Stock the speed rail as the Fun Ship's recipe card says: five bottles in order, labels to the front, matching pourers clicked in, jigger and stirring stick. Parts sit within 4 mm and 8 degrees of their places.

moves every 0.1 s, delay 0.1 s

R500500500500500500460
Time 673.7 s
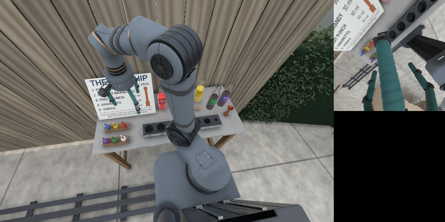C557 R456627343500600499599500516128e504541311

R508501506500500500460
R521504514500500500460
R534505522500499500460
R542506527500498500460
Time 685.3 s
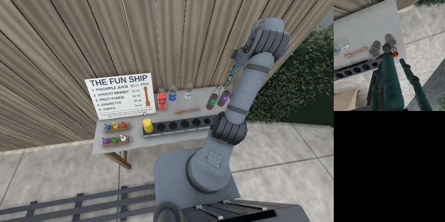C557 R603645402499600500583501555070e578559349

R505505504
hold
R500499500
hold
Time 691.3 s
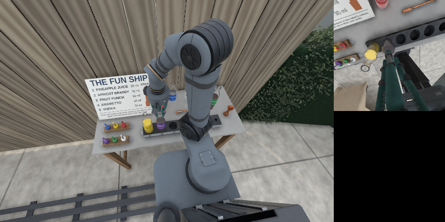C557 R490656347500600500581500558028e519541317

R501502500500500500539
R500500499
R500497499
R500485500
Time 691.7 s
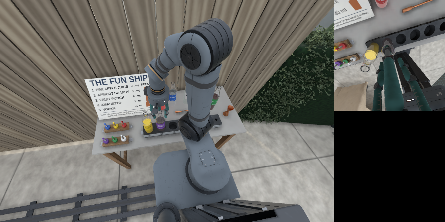C557 R490656346500600499582501558061e520541317

R500474503
R501472512
R500478524
R500486539500499499500
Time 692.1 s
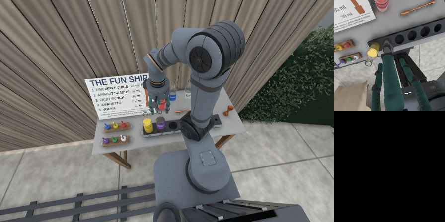C557 R490646350499600500581501558070e524540314

R500493549
R500497553
R501497554
R501497554501499500500
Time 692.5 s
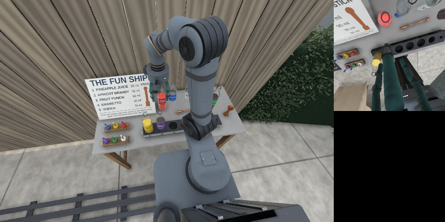C557 R490643370500600499581501559070e520543325

R500497552
R500502545
R500508537
R501513523
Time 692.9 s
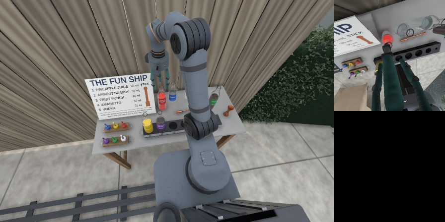C557 R490643391500600498580501560070e516549341

R500515510
R500509503
R500503500
hold
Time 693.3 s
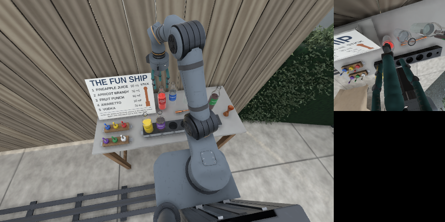C557 R490647396500600499580500560070e514553347

hold
R501511501500500501460
R502522502500500501460
R502524502500500500460
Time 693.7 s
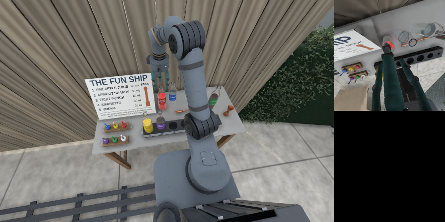C557 R490651396499600499580501560066e514553347

R500519501501500500460
R499511500501500500460
R500503500500500500468
hold
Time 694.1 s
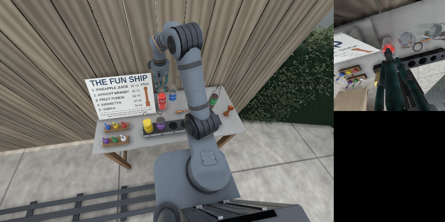C557 R490657396500600500580500560033e513555350

hold
hold
R502488496
R505477491
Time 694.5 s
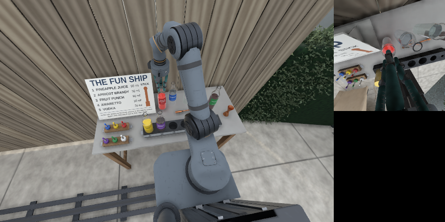C557 R490657396500600500580500560026e513556350

R511471480501501500500
R517471468
R519474461500502500500
R518479457
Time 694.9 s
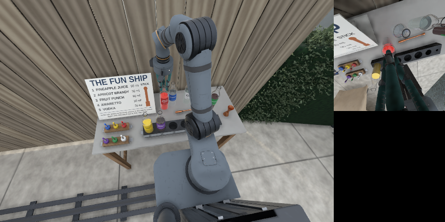C557 R496646386500600501581499559026e519548339

R517485455498502500500
R516489454498502500500
R517491453
R517493454499501500500
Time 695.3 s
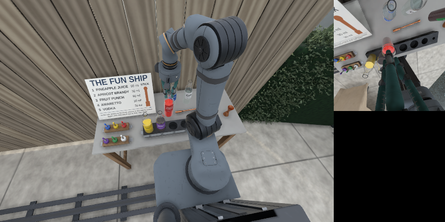C557 R503640367499600501583500556026e528541321

R516497459
R513501466498501500500
R508505479
R504507490
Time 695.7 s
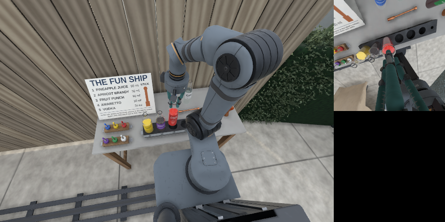C557 R510640351499600501583501556026e537540306

R501505497
hold
hold
hold
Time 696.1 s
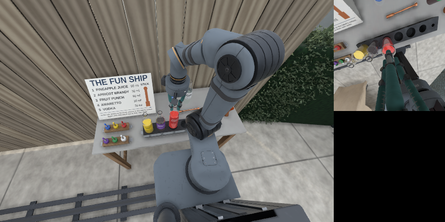C557 R510642349499600500583501555026e537540305

R500502500500503500500
R499507501500505500500
R499509500
R500510500
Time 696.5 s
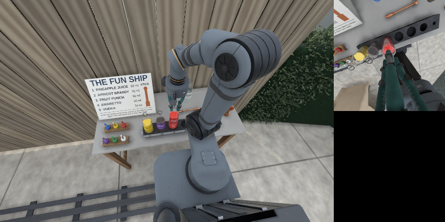C557 R510645349499600500586501552026e536540306

R500514499
R500519499
R500520500
R500517500e496501517
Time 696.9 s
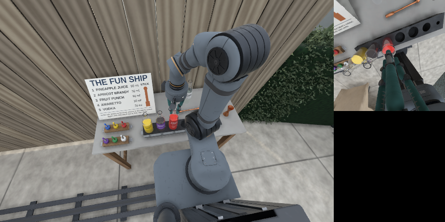C557 R510653349499600500586500552026e533540310

R500508500e500501511
R501501499e502501503
Re501501500
hold
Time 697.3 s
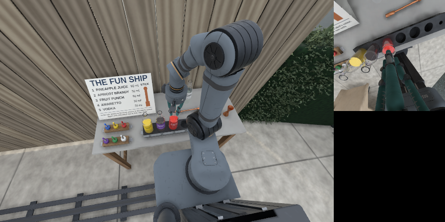C557 R510656349499600500586501552026e532540315

R500501500500500500540
R500501500500500500540
R500500500500500500540
R500500500500500500540e505501502
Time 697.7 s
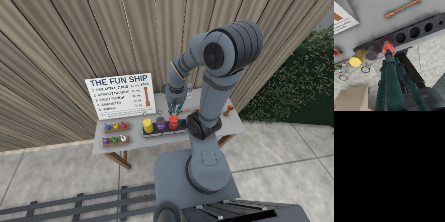C557 R510656349500600500586500552033e532540315

Re506501503
R501499500
R500496500
R499486500e513500494
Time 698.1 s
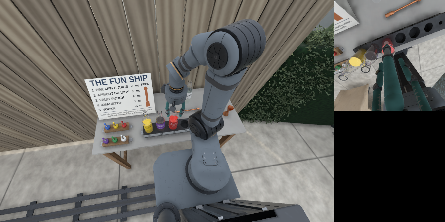C557 R510656349500600500586500552067e534540315

R502476501e520500491
R513475507e520500491
R523478514
R533486521499499500500
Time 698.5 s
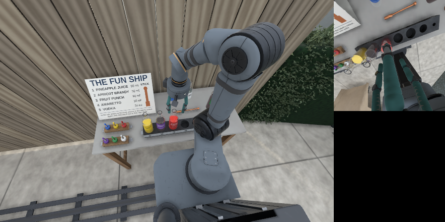C557 R513646352500600500586500552070e541540312

R541492527500498500500
R546496529500498500500
R547497529500498499500
R546498528500498499500
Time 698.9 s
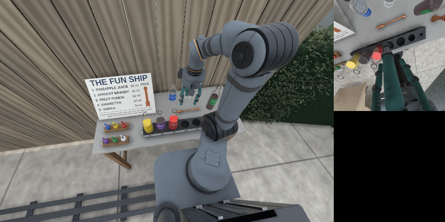C557 R531643363499600499584501554070e547540314

R545498528501498499500
R546498528501498499500
R546498529501498499500
R545498528501498499500
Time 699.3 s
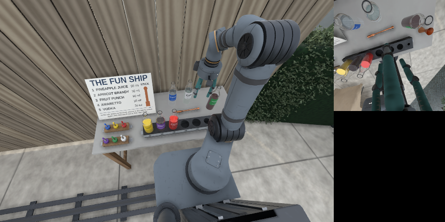C557 R551642375499600499582501557070e554542322

R545498528501498499500
R545498528501498499500
R545499528501498499500
R541504526
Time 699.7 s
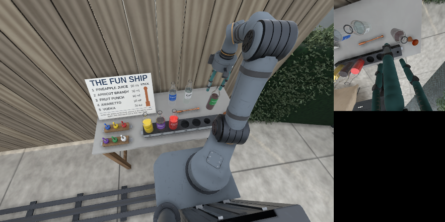C557 R570641388499600499580501560070e562546332

R535509522501499500500
R522513514
R510514507501499499500
R502509502
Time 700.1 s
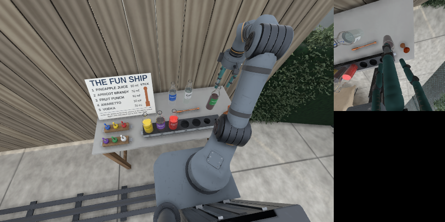C557 R582645395499600499579501561070e570552341

hold
hold
hold
R500511500500500500460
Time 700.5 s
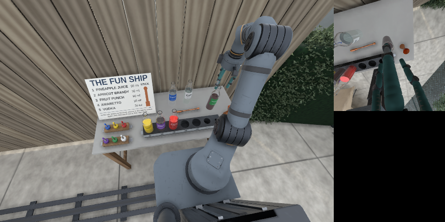C557 R583647396500600500579500561069e570553342

R499522500500500500460
R499524500500500500460
R500519501500500500460
R500511500501500500460
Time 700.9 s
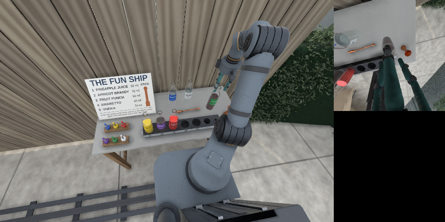C557 R583655396500600500579500561054e571554344

R500503500501500500464
hold
hold
R500500500
